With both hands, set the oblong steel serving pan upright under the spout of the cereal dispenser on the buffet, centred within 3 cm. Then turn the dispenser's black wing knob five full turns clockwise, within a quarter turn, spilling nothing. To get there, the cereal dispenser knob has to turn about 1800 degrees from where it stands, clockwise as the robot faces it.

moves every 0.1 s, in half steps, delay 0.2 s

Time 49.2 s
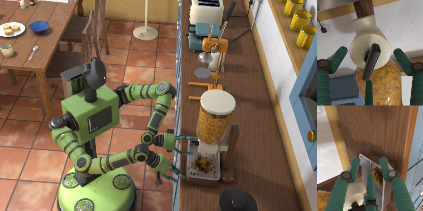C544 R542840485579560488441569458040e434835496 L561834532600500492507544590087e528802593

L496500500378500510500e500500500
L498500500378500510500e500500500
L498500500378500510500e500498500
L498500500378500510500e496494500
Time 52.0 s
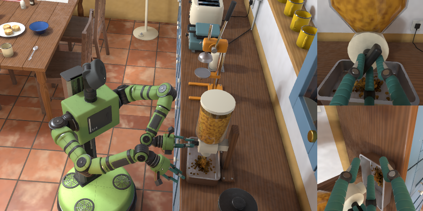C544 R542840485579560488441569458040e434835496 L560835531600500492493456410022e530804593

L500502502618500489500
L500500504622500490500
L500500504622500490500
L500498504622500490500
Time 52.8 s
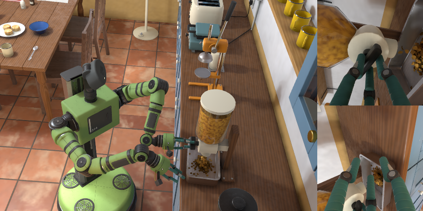C544 R542839485579560488441569458040e434835496 L561835533600500492497589455022e516791589

L500494500620500490500e500496504
L500494500620500490500e500498504
L498494498622500490500e500498504
L498494498622500490500e494494501
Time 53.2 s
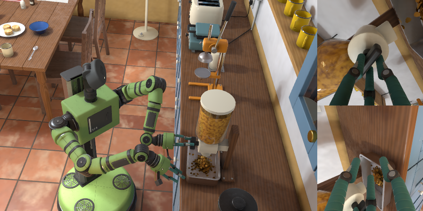C544 R542840485579560488441569458040e434835496 L561835533600500492503595530022e514789590

L498494496622500490500e498498500
L498494496622500490500e502500500
L499494494622500490500e500500498
L499496494622500490500e500502498
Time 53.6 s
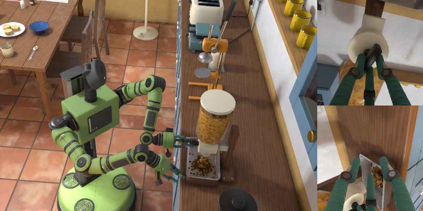C544 R542839485579560488441569458040e434835496 L561834533600500492507547588022e514788590

L499496494622500490500e502504498
L499498494620500490500e498502496
L499498492620500490500e498502496
L499500492622500490500e495500493
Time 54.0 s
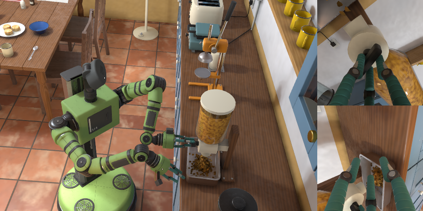C544 R542840485579560488441569458040e434835496 L561833532600500492508481598022e514788590

L499500492622500490500e497504494
L499502494622500490500e502506496
L499502494614500489500e500504496
L499502494604500490500e504506496
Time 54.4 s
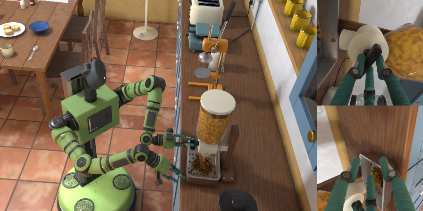C544 R542840485579560488441569458040e434835496 L561833531600500492504413549022e513789589

L498502496571500492500
L498500498537500496500
L498500498
hold
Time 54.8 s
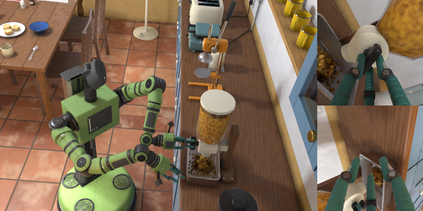C544 R542840485579560488441569458040e434835496 L560834531600500492501400503022e514789589

hold
hold
hold
L498500498500500500540
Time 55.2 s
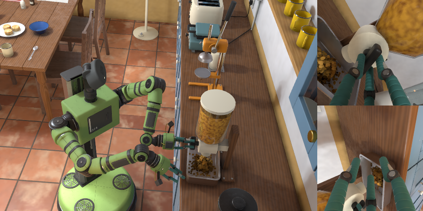C544 R542840485579560488441569458040e434835496 L560834531600500492500400500022e514789589

L498500498494500499540
L500500500468500502540
L502502502435500505540
L501504506407500507524e539526512
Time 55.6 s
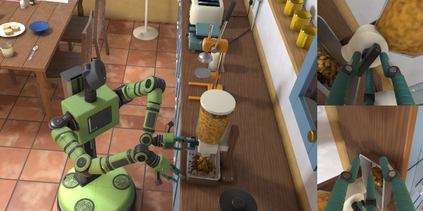C544 R542840485579560488441569458040e434835496 L560833531600500492500400506063e514789589

L502504504390500510500
L502502504382500511500
L502502504378500510500
L500502504378498510500
